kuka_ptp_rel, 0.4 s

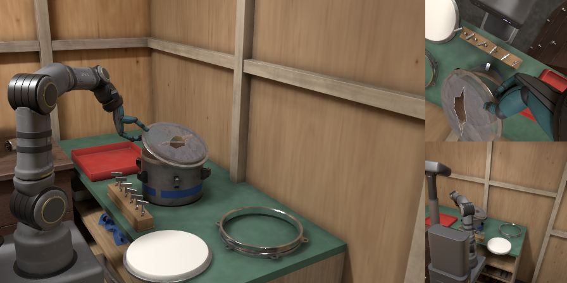R joints -25 -2 22 101 -29 70 -105, 411 191 212, 87 -32 -38, -36 13 -92, 12, tips 17 25 104, 15 52 104, 2 48 103. Torso joints 418. Base. Camera -92 -998 618, 51 80 -32, 85 -53 2

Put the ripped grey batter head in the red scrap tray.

PTP_REL {A1 -0.23, A2 -0.33, A3 0.34, A4 0.61, A5 -1.78, A6 -0.59, A7 1.43}
GRIP(0.0)
SET_thumb({thumb_x -3.2, thumb_y -1.0, thumb_z 1.2})
SET_index({index_x 0.0, index_y 0.4, index_z 0.6})
SET_middle({middle_x 0.3, middle_y 4.3, middle_z 3.4})
